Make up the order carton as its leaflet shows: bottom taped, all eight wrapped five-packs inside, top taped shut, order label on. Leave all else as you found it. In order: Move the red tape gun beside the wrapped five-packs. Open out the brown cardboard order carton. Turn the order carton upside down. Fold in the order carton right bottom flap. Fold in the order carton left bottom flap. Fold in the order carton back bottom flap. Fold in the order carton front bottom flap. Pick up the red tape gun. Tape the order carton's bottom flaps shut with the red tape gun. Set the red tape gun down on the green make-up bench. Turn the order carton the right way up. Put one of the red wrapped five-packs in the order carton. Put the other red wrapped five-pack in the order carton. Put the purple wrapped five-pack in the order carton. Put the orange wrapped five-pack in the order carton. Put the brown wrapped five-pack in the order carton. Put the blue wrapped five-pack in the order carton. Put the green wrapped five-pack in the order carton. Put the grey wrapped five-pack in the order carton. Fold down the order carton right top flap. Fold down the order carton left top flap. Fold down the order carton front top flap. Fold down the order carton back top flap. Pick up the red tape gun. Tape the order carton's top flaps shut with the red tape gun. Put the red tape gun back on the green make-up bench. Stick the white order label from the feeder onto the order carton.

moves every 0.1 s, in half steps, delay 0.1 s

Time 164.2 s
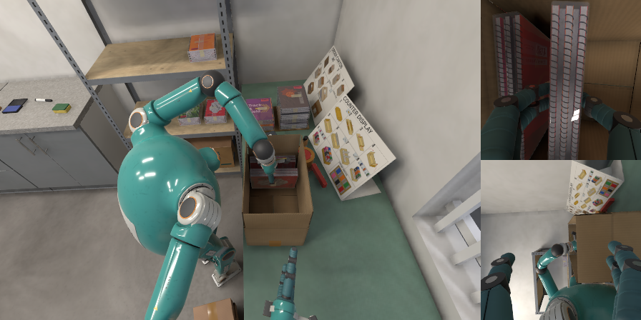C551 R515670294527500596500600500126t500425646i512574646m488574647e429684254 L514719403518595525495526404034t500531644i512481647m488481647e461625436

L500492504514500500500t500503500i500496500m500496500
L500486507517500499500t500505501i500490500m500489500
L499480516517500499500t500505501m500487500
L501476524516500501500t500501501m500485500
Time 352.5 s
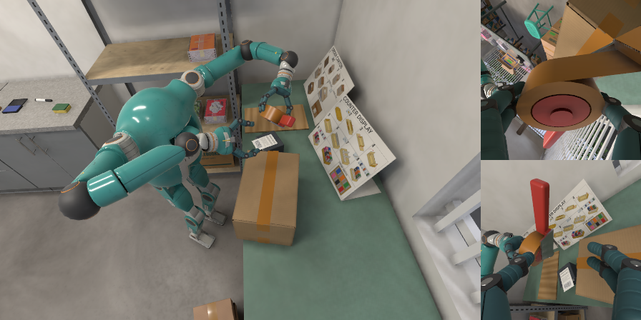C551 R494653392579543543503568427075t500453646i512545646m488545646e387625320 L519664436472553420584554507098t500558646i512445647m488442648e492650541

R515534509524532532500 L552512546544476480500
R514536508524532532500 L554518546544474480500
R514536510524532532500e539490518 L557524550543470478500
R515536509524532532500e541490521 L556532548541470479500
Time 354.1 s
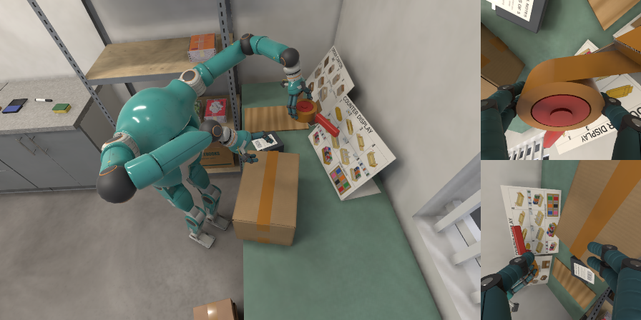C551 R501672395566571524433571476075t500453646i512545646m488545646e408622329 L551683463528594482571492570098t500558646i512445647m488442648e495640534

B525485465
B535479452
B543473442
B549469434
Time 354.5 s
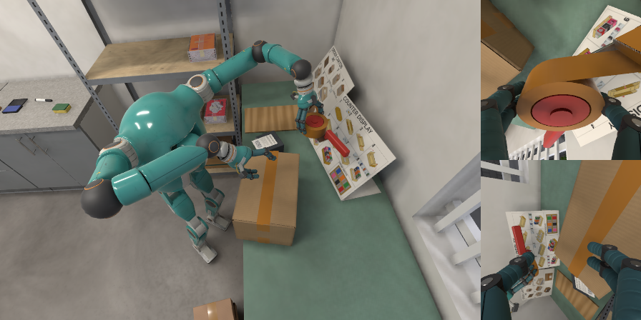C551 R502672367569571515431571486075t500453646i512545646m488545646e401622313 L560683427525595479580492559098t500558646i512445647m488442648e514640505

B552467429
B552466426
B551466428
B549469432
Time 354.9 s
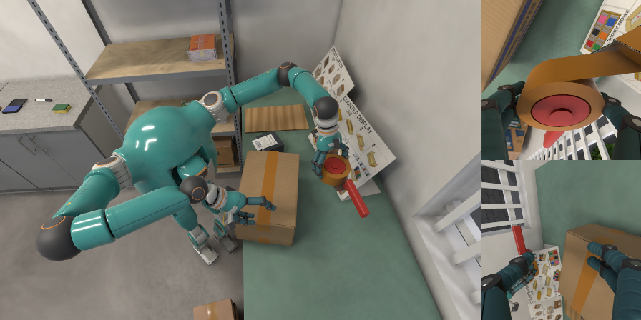C551 R496672326571571502429571499075t500453646i512545646m488545646e389622296 L564683374520595475590492543098t500558646i512445647m488442648e532640466

B544472439
L499496504498500499500 B537477449
L499496506 B528483461
B518489475
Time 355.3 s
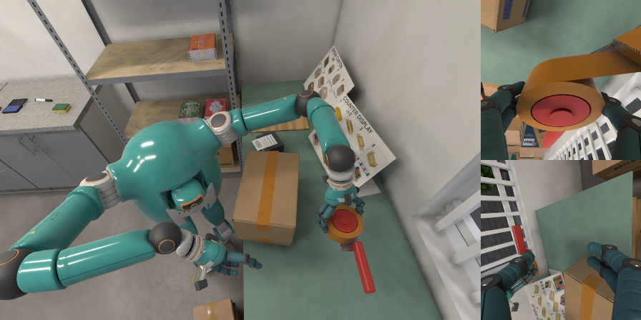C551 R482672288570571489430571513075t500453646i512545646m488545646e369622277 L559683322515595472596492526098t500558646i512445647m488442648e545640413

B507495489
hold
hold
hold
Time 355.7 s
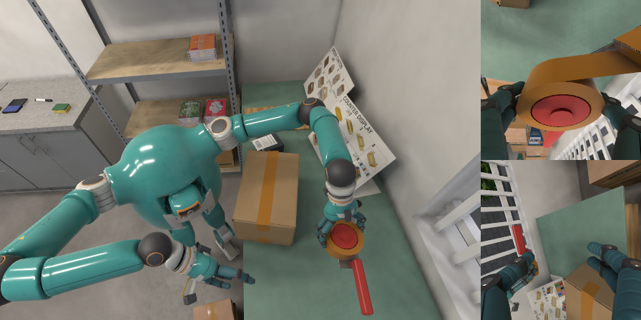C551 R480672285570571488431571514075t500453646i512545646m488545646e366622276 L557683318515594471597492524098t500558646i512445647m488442648e545640408

hold
hold
hold
hold
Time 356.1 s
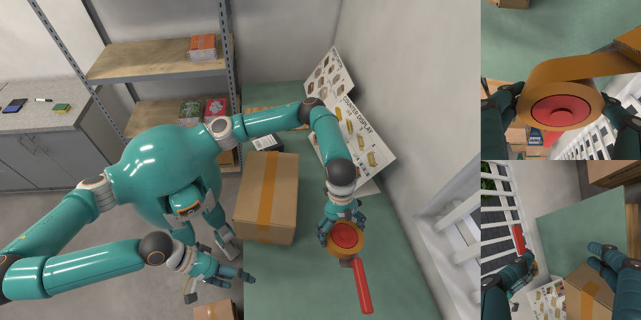C551 R480672285570571488431571514075t500453646i512545646m488545646e367622276 L557683318515595471597492524098t500558646i512445647m488442648e545640408

hold
hold
L515506501498498499500
L534518504498494499500
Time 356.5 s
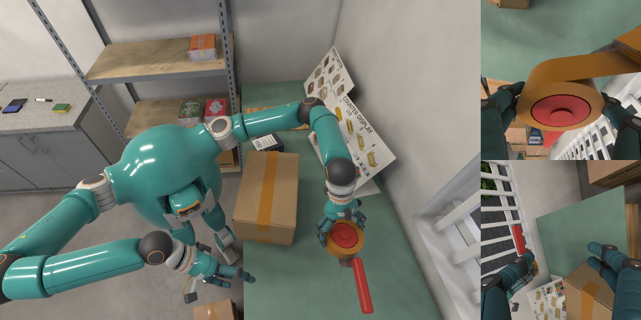C551 R480672285570571487431571514075t500453646i512545646m488545646e367622276 L557683318515594471597492524098t500558646i512445647m488442648e545640408

L562534507497490501500
L581546508497486501500
L595554508496484500500i500525499m500522501
L597556508496484500500
